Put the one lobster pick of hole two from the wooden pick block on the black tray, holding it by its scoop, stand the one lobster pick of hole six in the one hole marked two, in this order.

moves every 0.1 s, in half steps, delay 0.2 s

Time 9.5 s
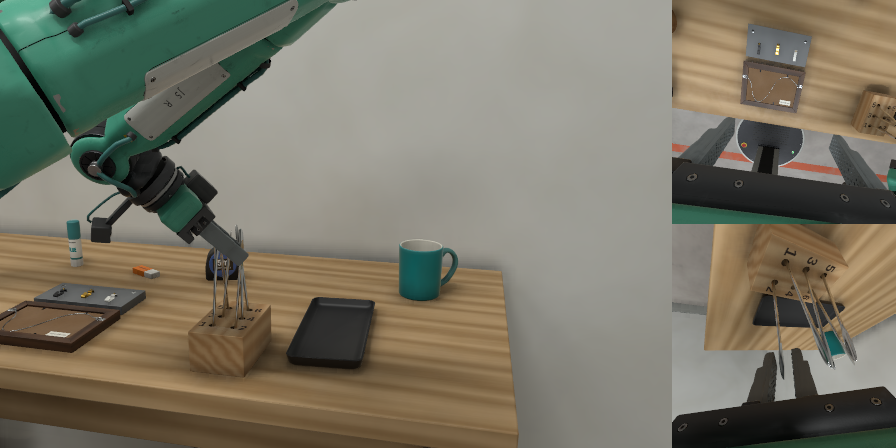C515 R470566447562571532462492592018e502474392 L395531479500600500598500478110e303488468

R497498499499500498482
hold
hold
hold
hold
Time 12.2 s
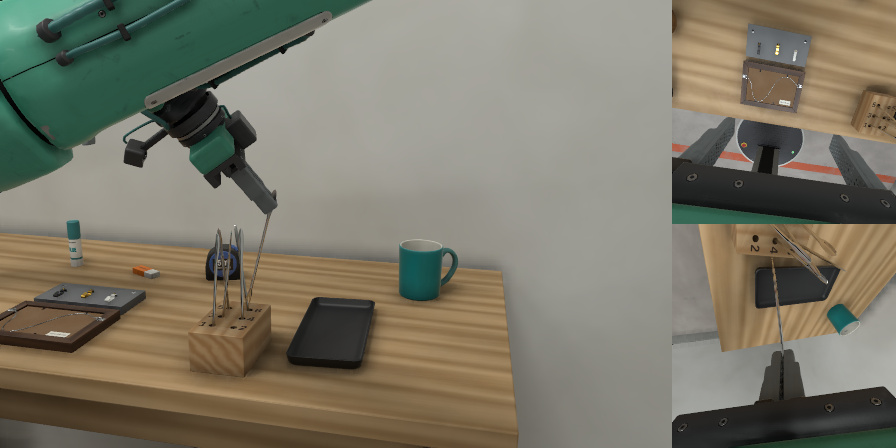C515 R481549443554579529487473595002e513475366 L395531479500600500598500478110e303488468

R539512489518526523500
R530516494518526523500
R521522499516528522500
R513528506516528522500
R506530511516526524500
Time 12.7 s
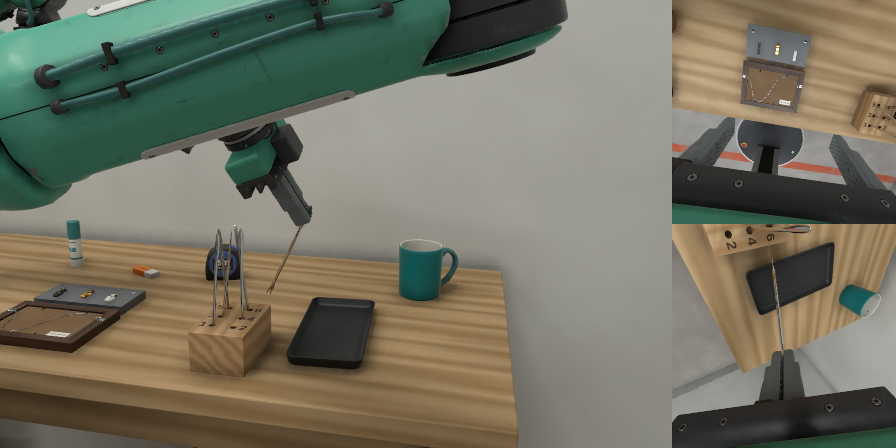C515 R492553441544585530517459590002e521489351 L395531479500600500598500478110e303488468

R502532512516526524500
R502532512518526523500
R502532512518526522500
R502532514518526523500
R502532514516528524500
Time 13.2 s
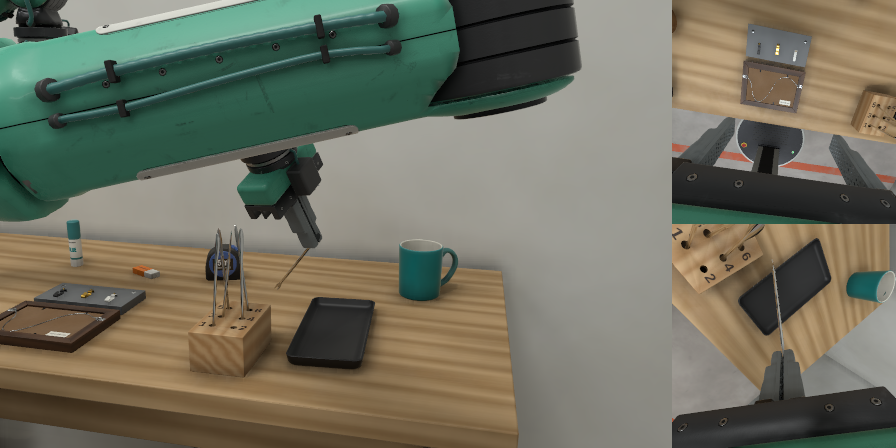C515 R494562444534588533547454575002e523496348 L395531479500600500598500478110e303488468

R502532514516528524500
R500532513516526524500
R502532512518526523500
R504530513518526522500
R502530514516526522500e502504499
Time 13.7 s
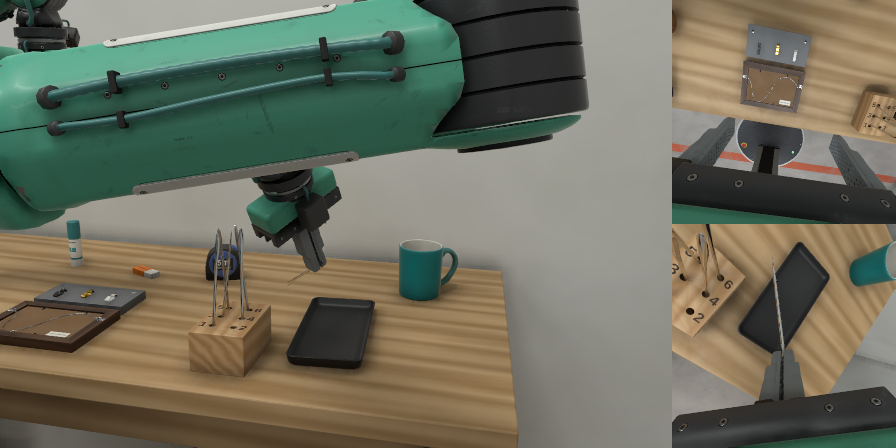C515 R495571448523589539572457554002e524501346 L395531479500600500598500478110e303488468

R502530514516526524500e499504504
R502530514518528523500e499502504
R504532513518528523500e499500504
R502530514518526522500
R504528513516526522500e499500511
